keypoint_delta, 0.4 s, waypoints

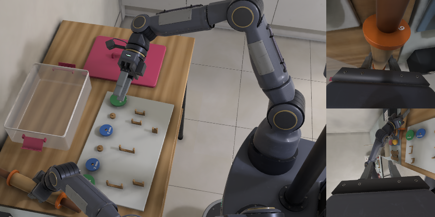R -125 988 753, -33 37 -87, 9 93 36, 44. L -410 1278 581, -59 79 17, -41 -12 -90, 43. Base. Camera 1303, 0 81 58, 100 0 0

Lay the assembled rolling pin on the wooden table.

R500500500 L500499500494498485508502515 B500500500
